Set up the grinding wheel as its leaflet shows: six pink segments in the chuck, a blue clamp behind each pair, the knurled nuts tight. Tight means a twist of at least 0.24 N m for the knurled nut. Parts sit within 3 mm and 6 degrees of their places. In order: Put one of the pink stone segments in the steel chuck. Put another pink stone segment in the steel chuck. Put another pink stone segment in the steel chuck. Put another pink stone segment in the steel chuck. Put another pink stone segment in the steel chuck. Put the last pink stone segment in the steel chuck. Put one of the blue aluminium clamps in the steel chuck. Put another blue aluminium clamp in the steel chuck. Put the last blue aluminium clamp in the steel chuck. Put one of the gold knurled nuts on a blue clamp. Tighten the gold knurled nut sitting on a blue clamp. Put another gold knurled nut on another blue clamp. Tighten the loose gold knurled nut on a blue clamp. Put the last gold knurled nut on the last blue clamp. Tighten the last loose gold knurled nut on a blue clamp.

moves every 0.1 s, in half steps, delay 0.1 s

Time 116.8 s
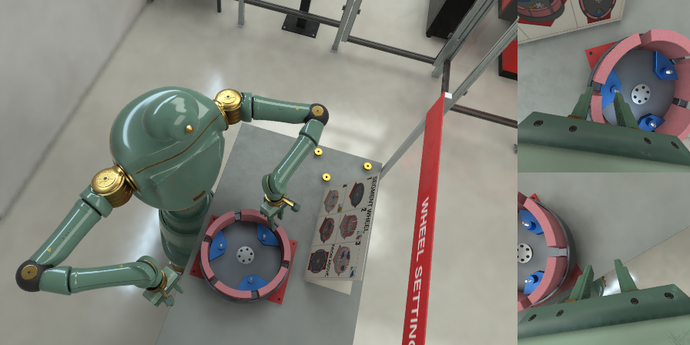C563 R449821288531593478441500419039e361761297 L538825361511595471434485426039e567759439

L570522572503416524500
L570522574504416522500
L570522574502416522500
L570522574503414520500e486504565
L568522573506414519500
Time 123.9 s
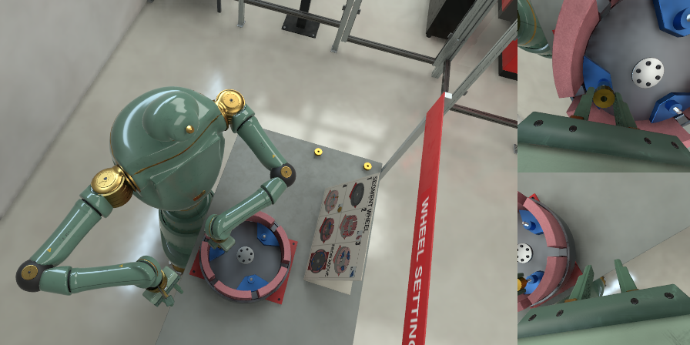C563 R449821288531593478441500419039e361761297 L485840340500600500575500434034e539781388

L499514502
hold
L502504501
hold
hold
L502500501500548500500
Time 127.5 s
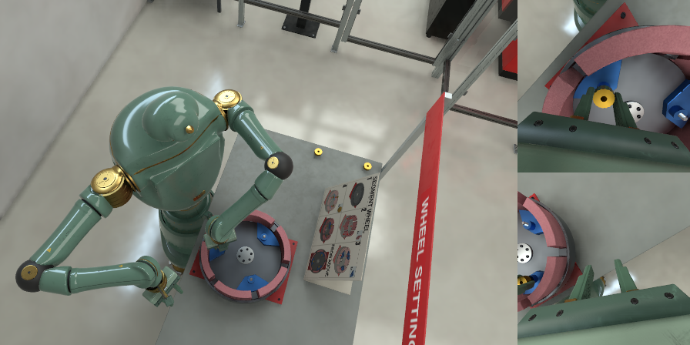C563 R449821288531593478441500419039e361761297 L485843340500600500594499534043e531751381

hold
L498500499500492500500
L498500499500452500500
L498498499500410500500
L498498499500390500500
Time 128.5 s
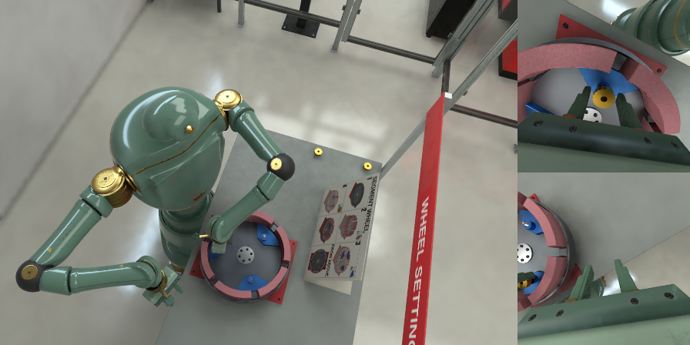C563 R449821288531593478441500419039e361761297 L485843340500600501499499600046e534755382

L499500502500388500500
L499500502498386499500
L499500502500386500500
L499498502500388500500
L500498500500388500500
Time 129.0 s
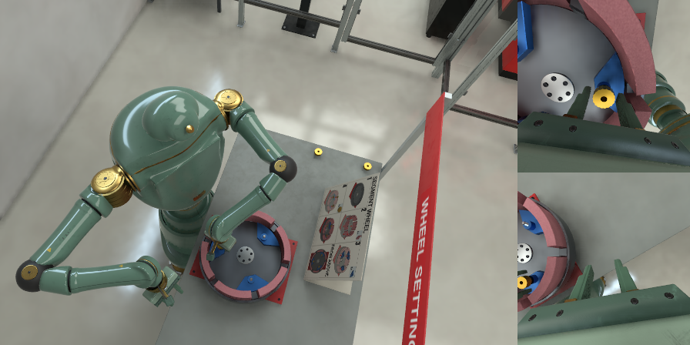C563 R449821288531593478441500419039e361761297 L485843341500600501411500546046e536761384

L500500500500388500500
L499500502500388500500
L499500502500388500500
L499500502500386500500
L500500500500388500500
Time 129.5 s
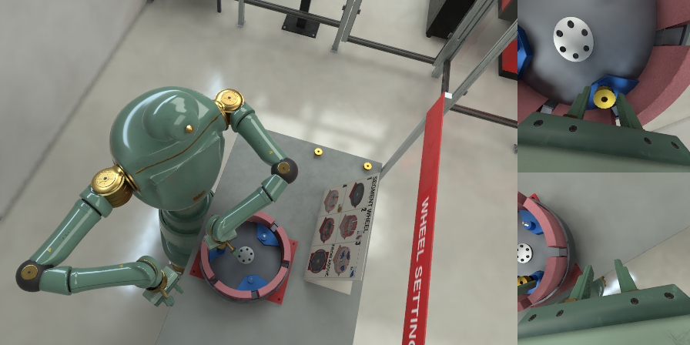C563 R449821288531593478441500419039e361761297 L485843341499600500418500443046e538768385

L498498499500390500500
L498498499501388498500
L500500500501388498500
L500500500500390500500
L500500500500388500500
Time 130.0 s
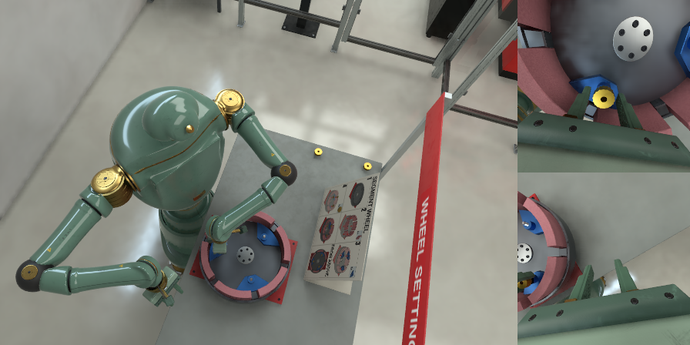C563 R449821288531593478441500419039e361761297 L485843340500600500512500401046e539776387

L502500501500396500500
L502500501500436500500
L499500502500478500500
hold
hold
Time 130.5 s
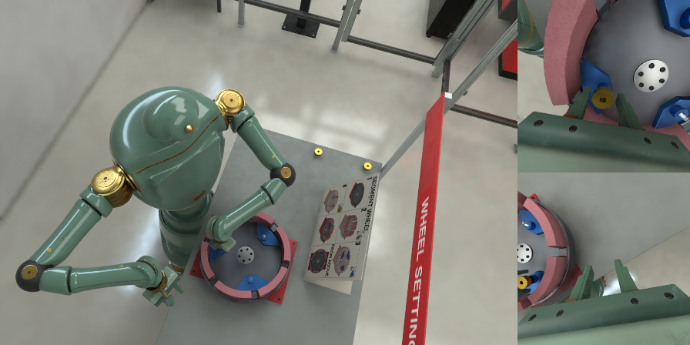C563 R449821288531593478441500419039e361761297 L485843341500600500575500434046e539782389

hold
hold
L500498500500500500460
L500498500500500500460
L500500500500500500460
L500500500500500500490
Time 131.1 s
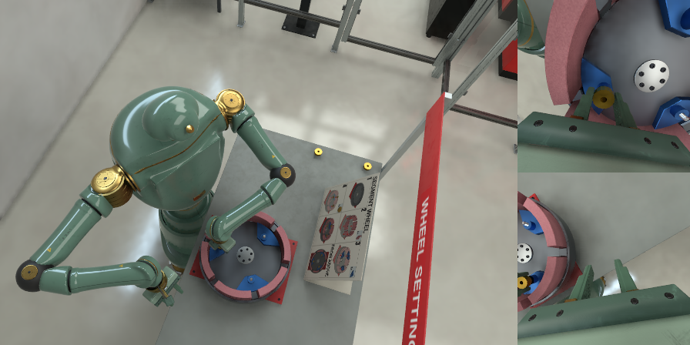C563 R449821288531593478441500419039e361761297 L485843341500600501575500434034e538782389

L500500500498526499490
L498500499498572499490
L497500501500602500500
L497500501500612500500
L497500501500614500500
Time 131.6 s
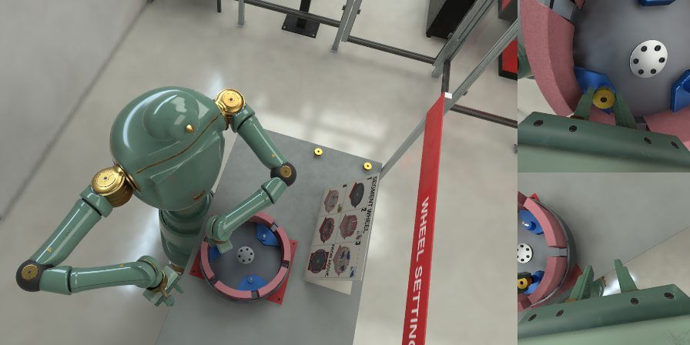C563 R449821288531593478441500419039e361761297 L485843341500600500537500407034e539778388

L497500501500614500500
L497500501500614500500
L498500504500612500500
L498500504500612500500
L498500504500612500500
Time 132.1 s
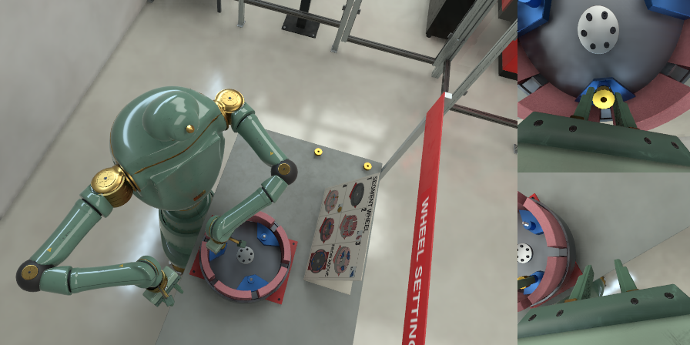C563 R449821288531593478441500419039e361761297 L485843340500600500435500424034e538769385

L498500504500612500500
L499502502500612500500
L501502503500612500500
L501502503500614500500
L501502503500614500500
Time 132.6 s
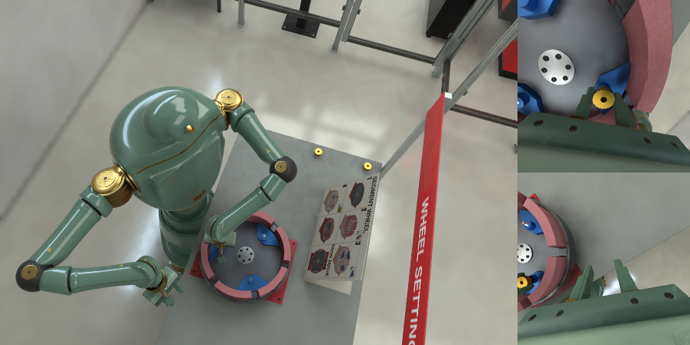C563 R449821288531593478441500419039e361761297 L485843340500600500403500522034e536761384

L501502503500612500500
L502502501500614500500
L502502501500612500500
L502502501500612500500
L502502501500614500500
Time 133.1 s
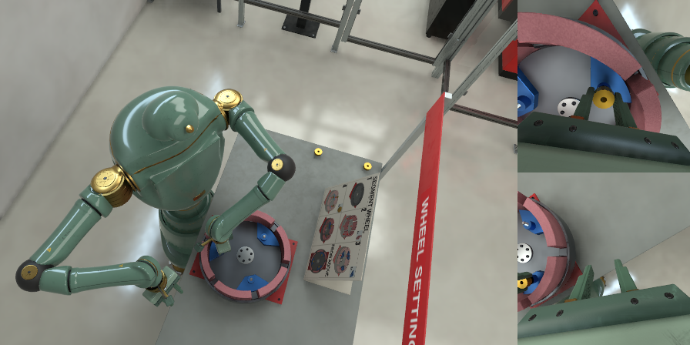C563 R449821288531593478441500419039e361761297 L485843340500600500474500597034e534756382

L503502499500612500500
L501502498500614500500
L501502498500612500500
L501502498500612500500
L501502498500586500500
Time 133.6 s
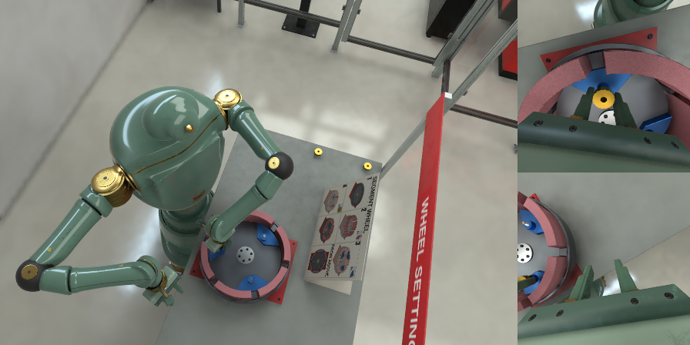C563 R449821288531593478441500419039e361761297 L485843340500600500574500567034e532752382

L501502498500542500500
hold
hold
L501502498500498500512
hold
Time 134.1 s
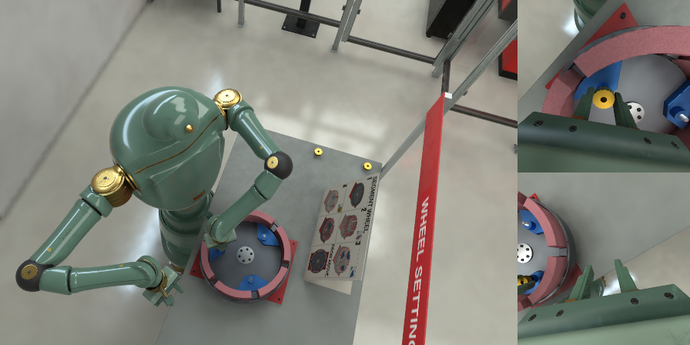C563 R449821288531593478441500419039e361761297 L485843340500600500594500533034e531750381

hold
hold
L499498502500492500500
L499498502500452500500
L500498500500410500500
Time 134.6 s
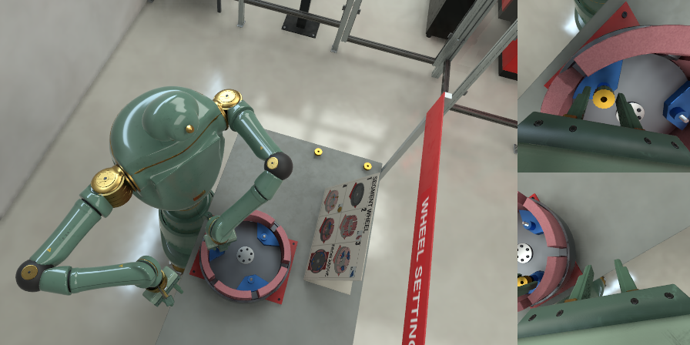C563 R449821288531593478441500419039e361761297 L485844340500600500593500536046e531751381

L500500500500390500500e510520503
L501500503500386500500
L501500503500388500500
L499498502500388500500
L499498502500386500500
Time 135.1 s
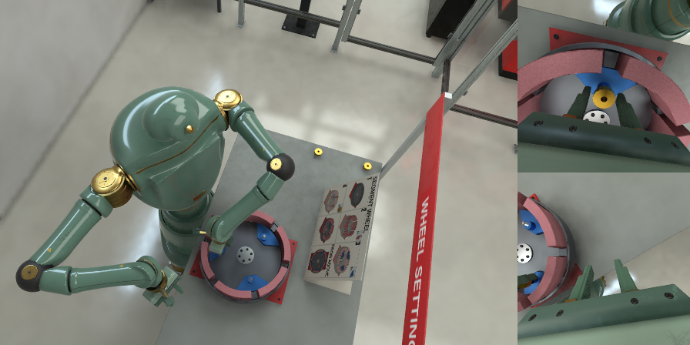C563 R449821288531593478441500419039e361761297 L485844340500600500521500598046e533755382

L499500502500386500500
L502500501500390500500
L501500503500386500500
L499500502498388499500
L497498501498390499500
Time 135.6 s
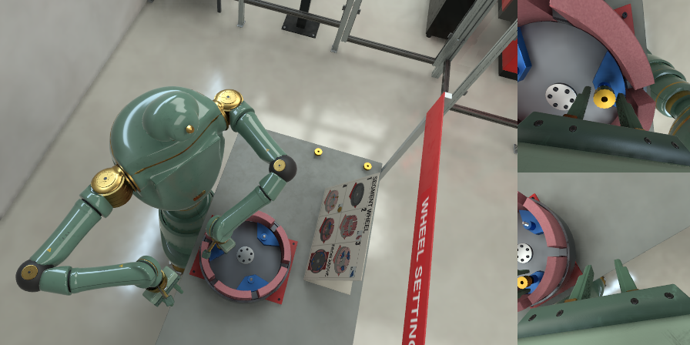C563 R449821288531593478441500419039e361761297 L485844341499600501423499564046e536759383

L497498501500388500500
L499500502500386500500
L499500502500386500500
L500500500500386500500
L498500499500388500500
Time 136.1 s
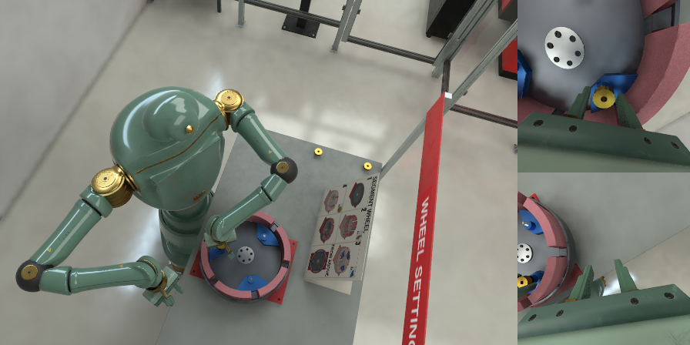C563 R449821288531593478441500419039e361761297 L485843341500600500408500462046e538765385

L498500499500388500500
L500500500500388500500
L500500500500388500500
L500498500500388500500
L500498500500388500500
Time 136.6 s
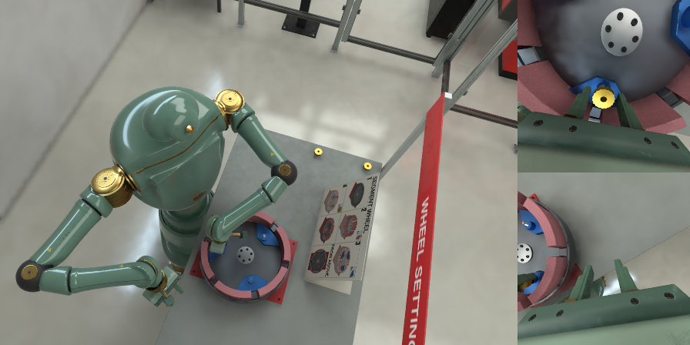C563 R449821288531593478441500419039e361761297 L485844340500600500491500400046e538774386

L500500500500388500500
L500500500500394500500
L499500502500436500500
L499500502500478500500
hold
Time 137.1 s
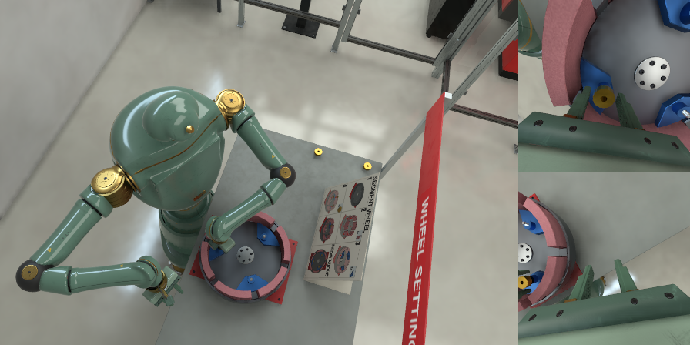C563 R449821288531593478441500419039e361761297 L485843340500600500574500433046e538781388

hold
L500500500500502500460
L500500500500502500460
L500498500500500500460
L500498500500500500490
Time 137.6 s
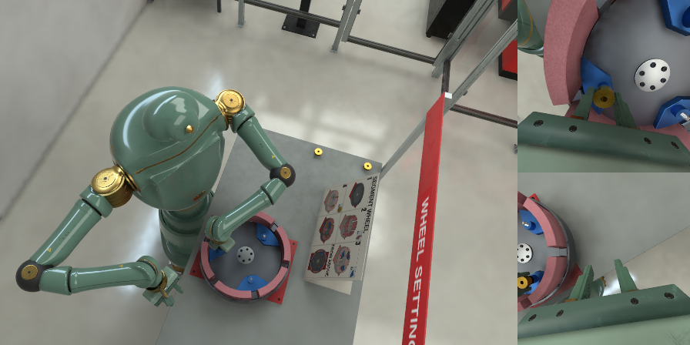C563 R449821288531593478441500419039e361761297 L485844340500600500575500434035e538781388

L500498500500508500490
L499498502500548500490
L499498502500592500500
L499500502500610500500
L499500502500610500500
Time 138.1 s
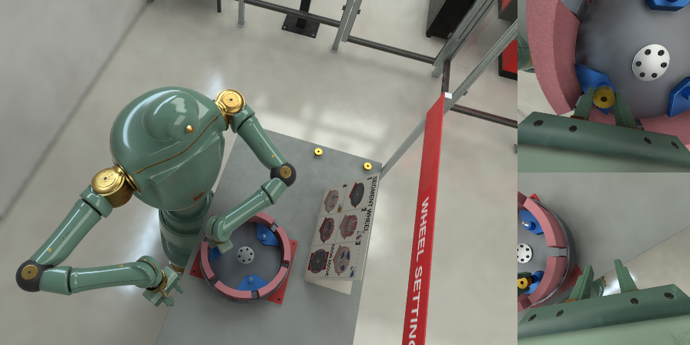C563 R449821288531593478441500419039e361761297 L485844340500600500546500411034e539778387

L499500502500612500500
L500500500500612500500
L500500500498614499500
L502500501498612499500
L502500501500614500500
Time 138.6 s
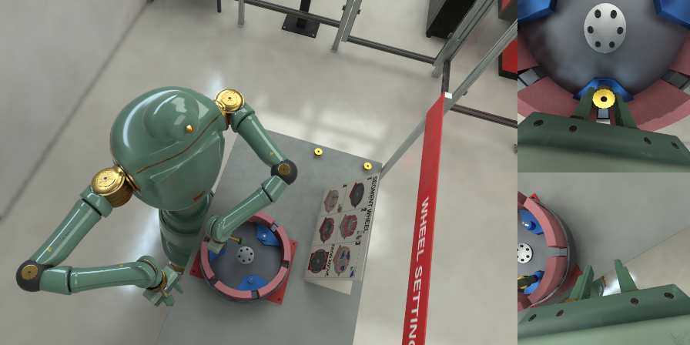C563 R449821288531593478441500419039e361761297 L485844341500600500444500417034e538769385

L500500500500612500500
L500500500498612499500
L500500500498614499500
L500500500500614500500
L500500500500614500500
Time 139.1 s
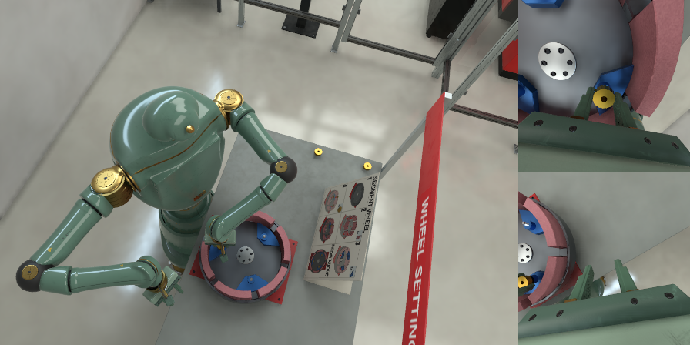C563 R449821288531593478441500419039e361761297 L485844341500600500401500511034e536762384

L500500500500612500500
L500500500500612500500
L500500500500614500500
L500500500500614500500
L498500499500612500500
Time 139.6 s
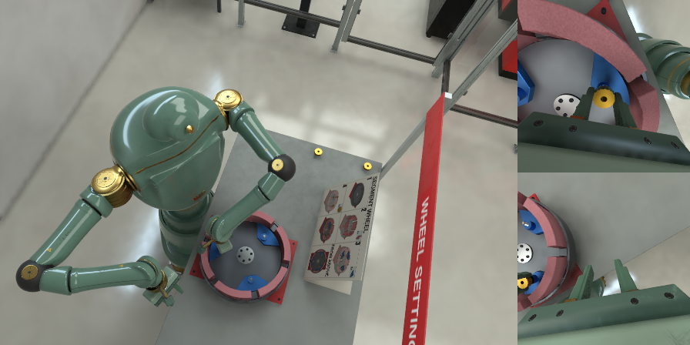C563 R449821288531593478441500419039e361761297 L485844340500600500464500593034e534756382

L498500499500612500500
L498500499500612500500
L497500501500614500500
L497500501500614500500
L497500501500606500500
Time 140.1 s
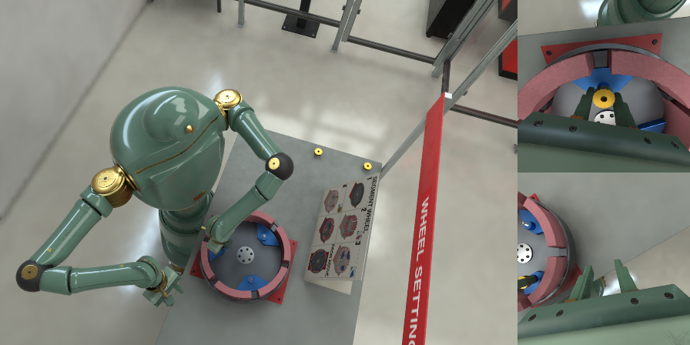C563 R449821288531593478441500419039e361761297 L485844340500600500566500575034e532752381

L499500502500564500500
hold
L499500502
hold
L499500502500500500512
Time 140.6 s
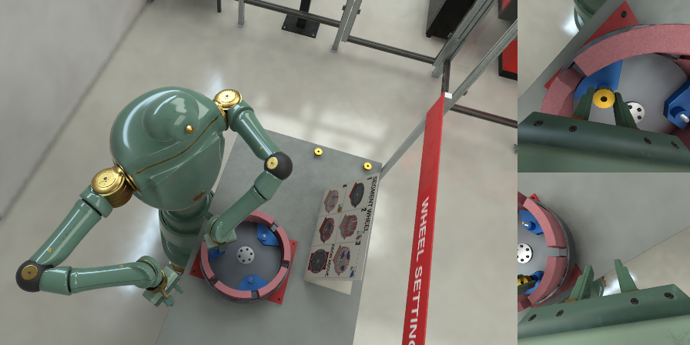C563 R449821288531593478441500419039e361761297 L485844340500600500594500534034e531750381

hold
hold
hold
L500500500500492500500
L500500500500452500500
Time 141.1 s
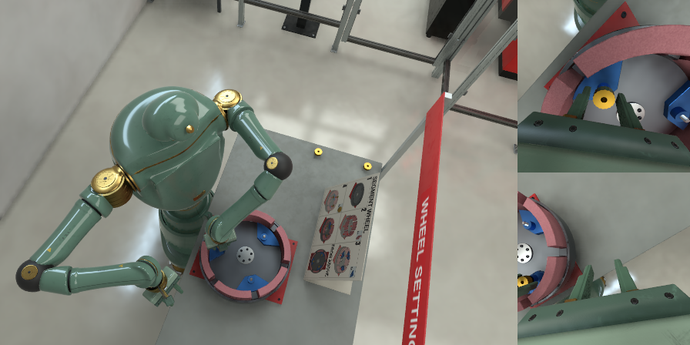C563 R449821288531593478441500419039e361761297 L485844340500600500594500534046e531751381

L500498500500408500500
L501498503500390500500
L501500503500388500500e512520504
L499500502500386500500
L502498501500386500500
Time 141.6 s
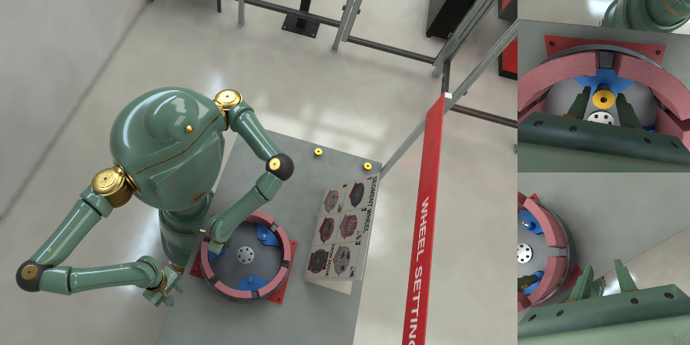C563 R449821288531593478441500419039e361761297 L485844340500600501531499595046e532753382

L501498503500388500500
L499500502498386499500
L499500502498388499500
L499500502500388500500
L499498502500388500500
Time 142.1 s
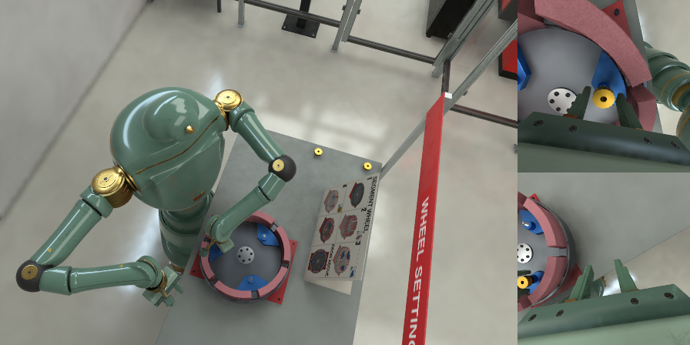C563 R449821288531593478441500419039e361761297 L485844341500600500431500572046e535758383

L499500502500386500500
L498500499500386500500
L498500499500386500500
L499498502498388499500
L499500502500390500500
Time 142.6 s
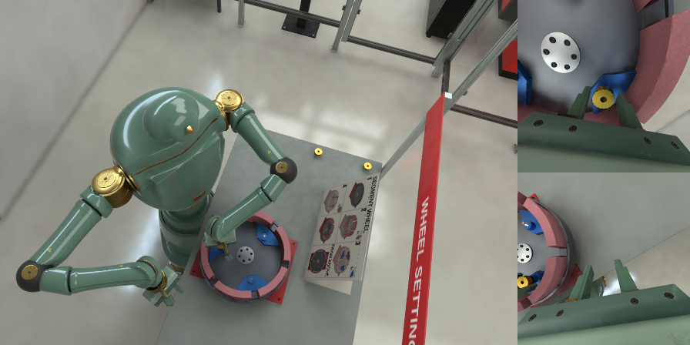C563 R449821288531593478441500419039e361761297 L485844341500600500404500471046e537764384

L497500501500390500500
L500500500500388500500
L500498500500386500500
L500498500500388500500
L500500500500388500500
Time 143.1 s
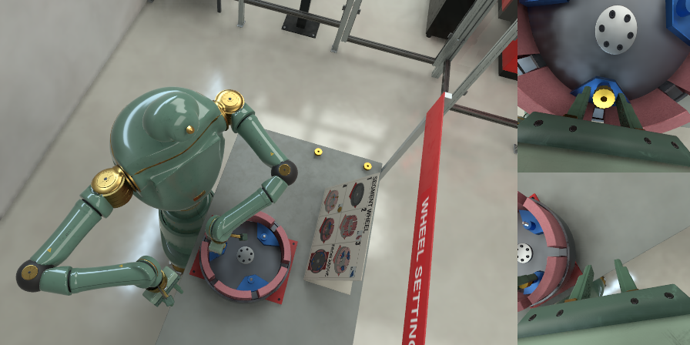C563 R449821288531593478441500419039e361761297 L485844341500600500480500402046e538771386

L500500500500386500500
L500500500500386500500
L500500500500396500500
L500500500500438500500
L500500500500478500500
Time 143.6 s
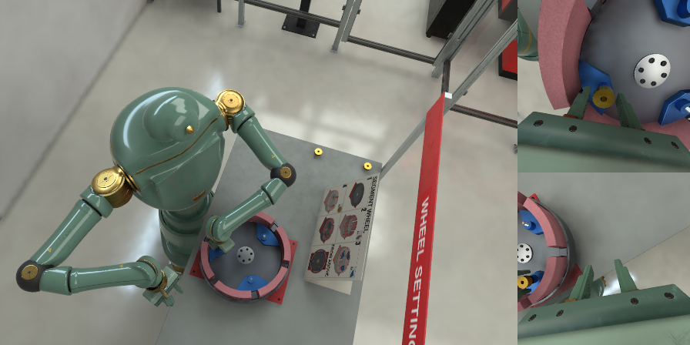C563 R449821288531593478441500419039e361761297 L485844340500600500572500431046e539780388

hold
hold
L499498502500502500460
L499498502500502500460
L500500500500500500463
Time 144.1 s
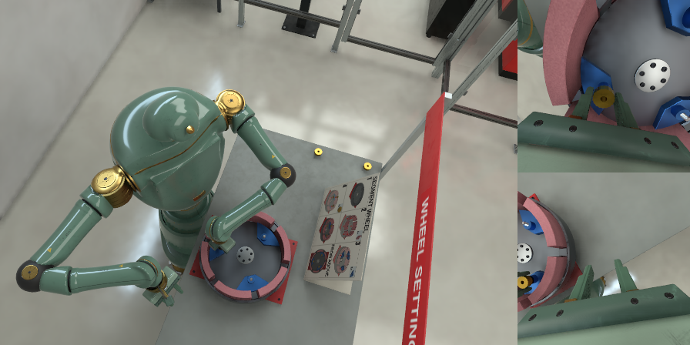C563 R449821288531593478441500419039e361761297 L485844340500600500575500434035e539781388

L500500500
L500500500500508500500
L499500502500548500500
L499500502500592500500
L499500502500610500500
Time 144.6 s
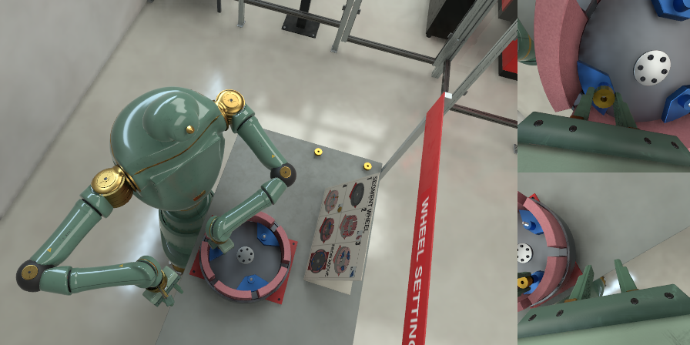C563 R449821288531593478441500419039e361761297 L485844340500600500556500417034e539779388

L501500503500612500500
L501500503501614498500
L501500503499614497500
L501500503498614499500
L501500503500614500500
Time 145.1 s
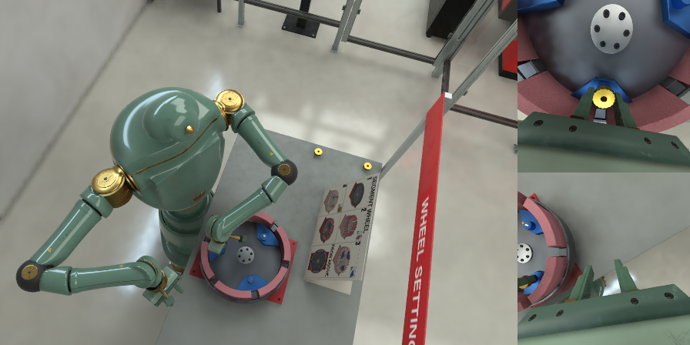C563 R449821288531593478441500419039e361761297 L485844341500600500453500412034e538771386

L501500503500614500500
L501500503500612500500
L502500501498612499500
L500500500498612499500
L500500500500612500500
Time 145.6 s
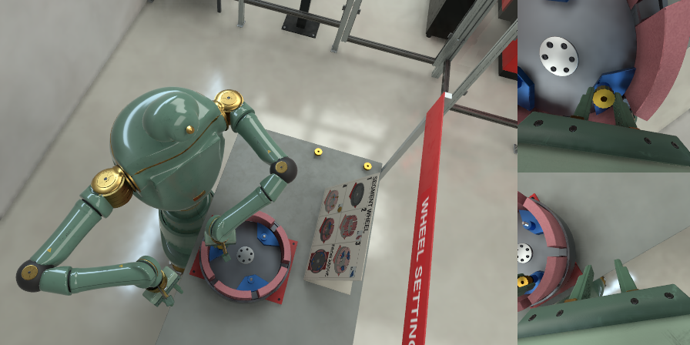C563 R449821288531593478441500419039e361761297 L485844341500600500400500501034e537763384

L500500500500612500500
L500500500500614500500
L500500500500614500500
L500500500500612500500
L500502500500612500500
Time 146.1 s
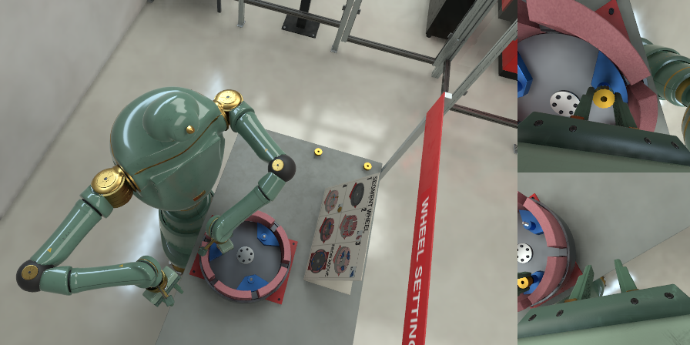C563 R449821288531593478441500419039e361761297 L485844340500600500455500589034e534757383

L500502500500612500500
L500502500500614500500
L498502499500614500500
L498502499500612500500
L497502501500612500500
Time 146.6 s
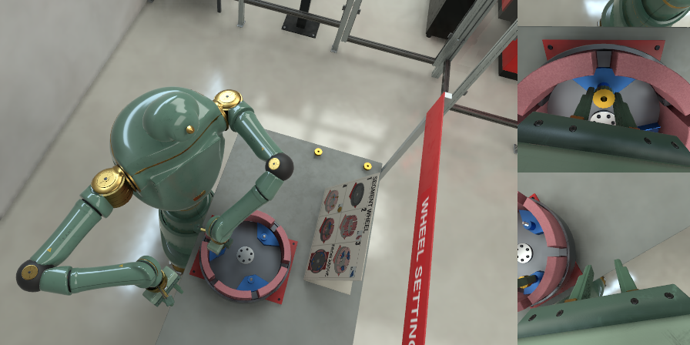C563 R449821288531593478441500419039e361761297 L485844340500600500558500582034e532753381

L497502501500606500500
L497502501500564500500
L499502502500522500500
hold
hold
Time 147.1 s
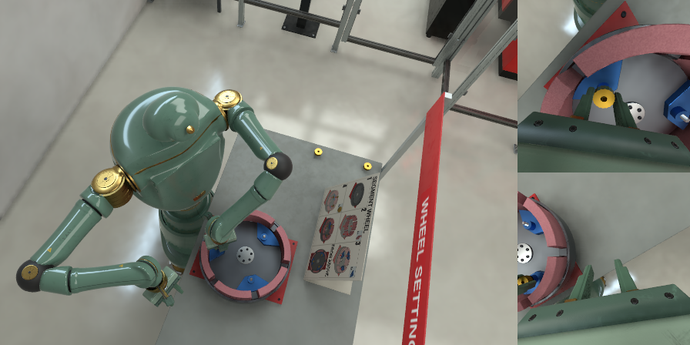C563 R449821288531593478441500419039e361761297 L485844340500600500594500533034e531751381

L499502502500498500512
hold
hold
L500498500
L500498500500492500500
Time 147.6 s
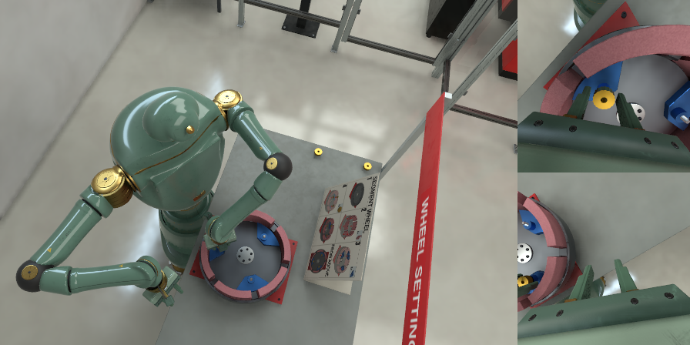C563 R449821288531593478441500419039e361761297 L485844340500600500594500534046e531751381

L500498500500452500500
L500498500500408500500
L502500501500390500500
L502500501500388500500
L499500502498388499500
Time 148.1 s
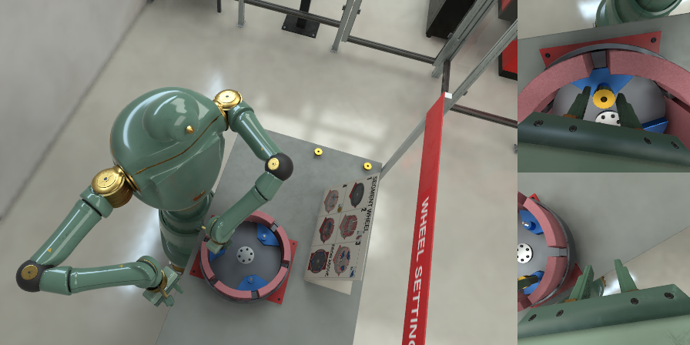C563 R449821288531593478441500419039e361761297 L485844340500600501551499586046e532752381

L499498502498388499500e514520508
L499498502500388500500
L501500503500388500500
L499500502500386500500
L499500502500386500500
